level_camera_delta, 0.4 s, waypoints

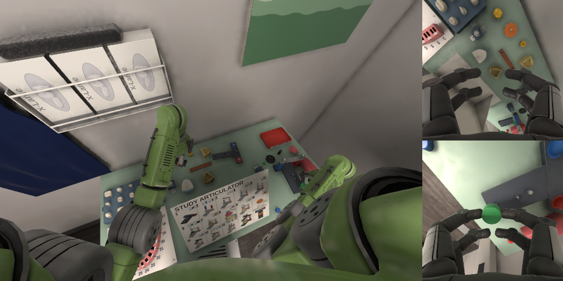R 496 801 252, 0 100 0, 15 0 99, 24, tips 19 -21 131, 18 19 131, -18 11 128, -18 -12 128. L -121 605 327, 0 100 0, 26 0 96, 37, tips 18 26 130, 18 -26 131, -18 -26 130, -18 26 130. Base. Head -7 56. Camera 1670, 0 83 56, 100 0 0

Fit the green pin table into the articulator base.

R501508501500503500485t500507497i499488494m500497498r500503498 L501500501500500500499t500499499i500501499m500501500r500500500 B500500500
